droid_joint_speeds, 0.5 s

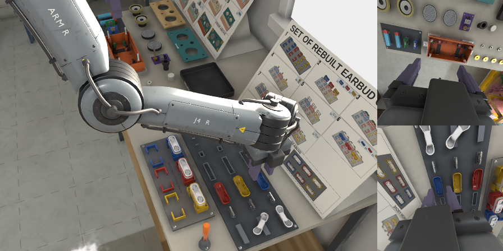R joints 9 19 6 63 -50 -66 128, 432 -389 816, 0 0 -100, -100 0 0, 32. L joints -33 -1 2 126 11 -93 -13, 240 270 946, 0 0 -100, 0 -100 0, 94. Torso joints 626. Base. Camera 87 -785 1552, 24 61 -75, 93 -36 0

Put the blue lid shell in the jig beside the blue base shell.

[0.05, 0.01, -0.07, -0.11, 0.10, 0.07, -0.07, 0.66, 0.00, 0.00, 0.00, 0.00, 0.00, 0.00, 0.00, 0.00, 0.000, 0.000, 0.000, 0.000]
